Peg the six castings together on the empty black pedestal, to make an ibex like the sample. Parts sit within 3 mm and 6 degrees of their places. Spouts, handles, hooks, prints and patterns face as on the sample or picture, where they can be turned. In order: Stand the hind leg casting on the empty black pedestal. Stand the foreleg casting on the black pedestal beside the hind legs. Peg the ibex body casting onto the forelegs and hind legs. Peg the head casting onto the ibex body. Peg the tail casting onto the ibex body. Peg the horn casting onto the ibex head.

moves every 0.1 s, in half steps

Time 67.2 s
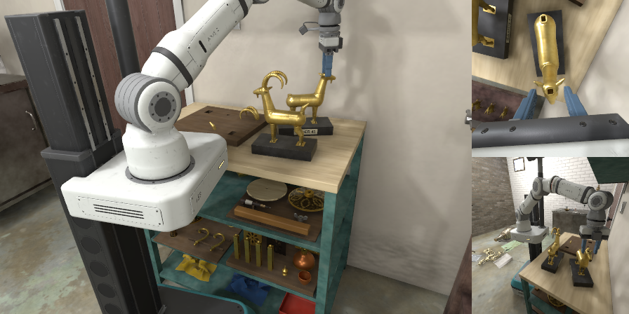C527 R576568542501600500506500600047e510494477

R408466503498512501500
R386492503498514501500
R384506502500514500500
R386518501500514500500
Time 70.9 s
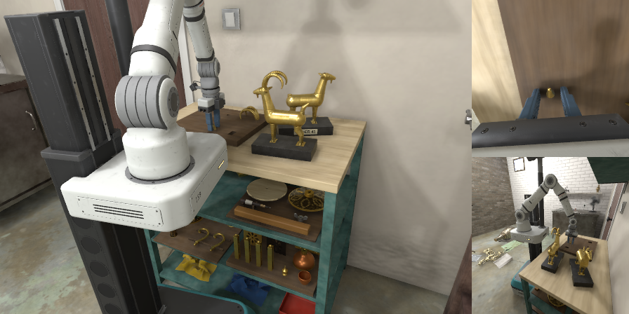C527 R472617543500600500553500585035e463482492

R500500500500500500465
hold
hold
hold
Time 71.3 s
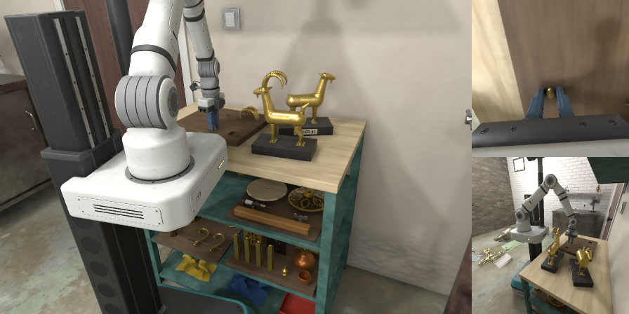C527 R472617543500600500553500585017e463482492

hold
hold
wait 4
R500488500
R500474500
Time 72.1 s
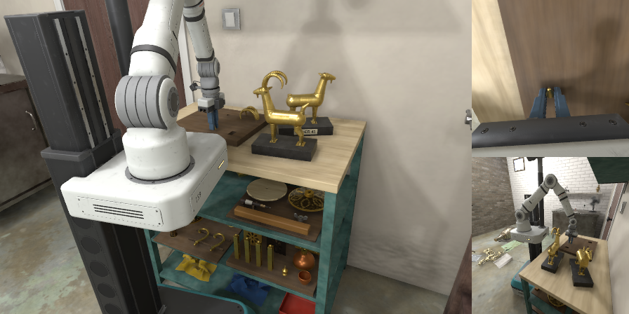C527 R472616543500600500553500585013e463481491

R503456500500498500500
R510444500498494501500
R528428501498488501500
R550416499500484500500
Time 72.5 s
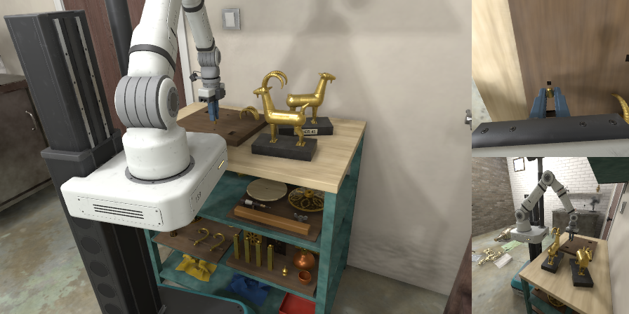C527 R474606543499600500549501587013e463476485

R573414499500480500500
R587420498500480500500
R598430499498480501500
R604438500500480500500
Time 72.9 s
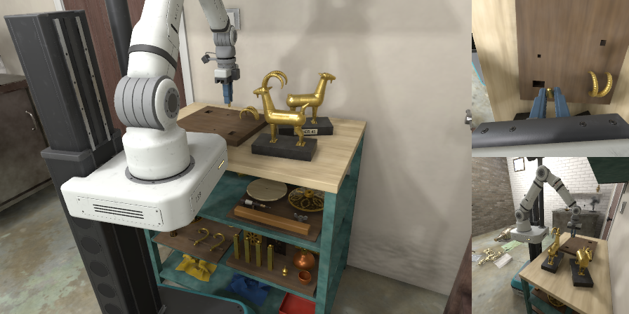C527 R490589543499600500537501593013e469470477

R608446499500480500500
R611452499499480498500
R613460498499480498500
R616466498500478500500
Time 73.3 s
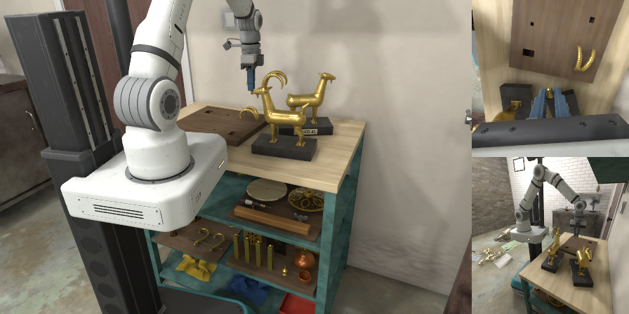C527 R512579543499600499524501597013e478471474

R618474498500478500500
R618480498500480500500
R608498499500482500500
R596512499500484500500
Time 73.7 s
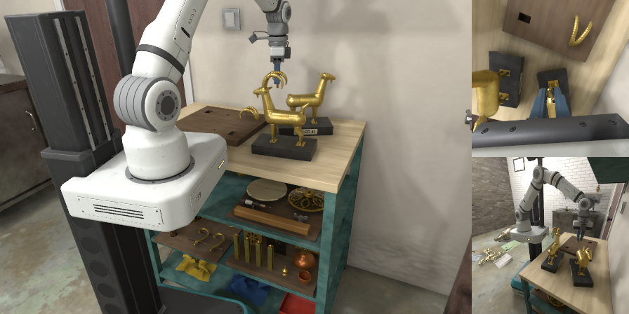C527 R535576543498600499509501600013e489476475

R563522499502488499500
R533524500502492499500
R507516499
hold
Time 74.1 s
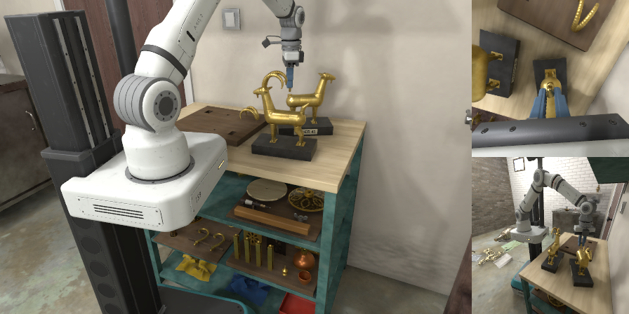C527 R544580543498600500503500600013e495481477

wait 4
R500500500
hold
hold
R500504500497500500500
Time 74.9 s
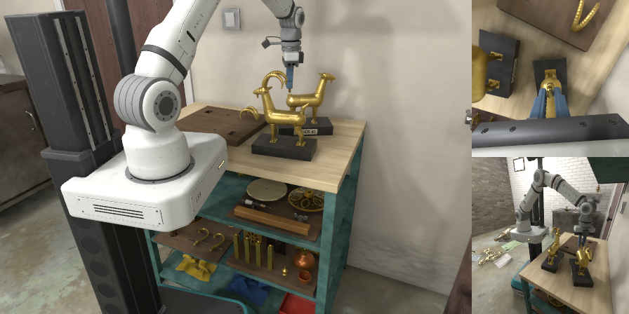C527 R544580543498600500503500600013e495481477

R500508500496498498500
R498512501
R500514500
R500520500
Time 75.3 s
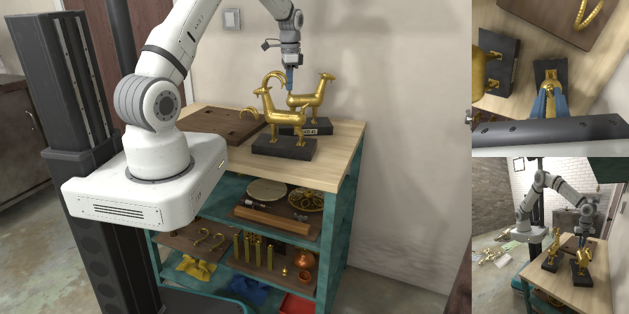C527 R544582543499600498502502600013e495482478

R500528500
R500532500
R501532502
R501524502
